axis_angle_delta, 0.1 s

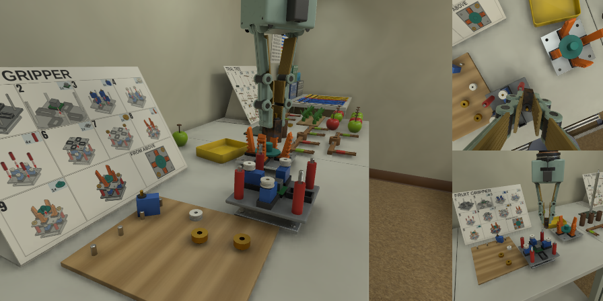R 679 -430 178, -1 2 -100, -85 -53 0, 18. Base. Camera 758 120 278, 3 -95 -31, -100 -3 2

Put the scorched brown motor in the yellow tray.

position: 2.7 -5.5 -1.1; rotation: -0.10 -0.03 -0.99 13.6; gripper: 0.0
base: 0.0 0.0 0.0
